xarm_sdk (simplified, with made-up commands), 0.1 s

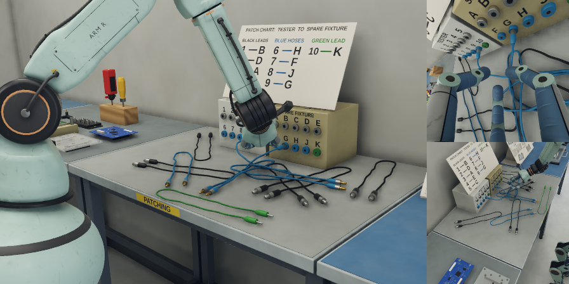R 553 -80 99, 70 53 -49, -32 -38 -87, 27, tips 0 -21 146, 18 11 147, -19 11 147. Base. Camera -370 -846 415, 67 69 -26, 71 -70 -4
arm.set_servo_cartesian([552.9, -79.5, 98.9, -119.3, -5.5, -49.7])
arm.set_gripper_position(162)
arm.move_thumb(0.0, -21.3, 146.2)
arm.move_index(18.4, 10.8, 146.7)
arm.move_middle(-19.0, 10.9, 147.0)
base.move(0.0, 0.0, 0.0)

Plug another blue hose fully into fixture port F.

arm.set_servo_cartesian([541.5, -79.3, 101.0, -119.4, -10.8, -37.6])
arm.set_gripper_position(164)
arm.move_thumb(0.0, -22.2, 146.2)
arm.move_index(18.9, 10.4, 146.6)
arm.move_middle(-18.9, 11.0, 147.1)
base.move(0.1, 0.0, 0.0)
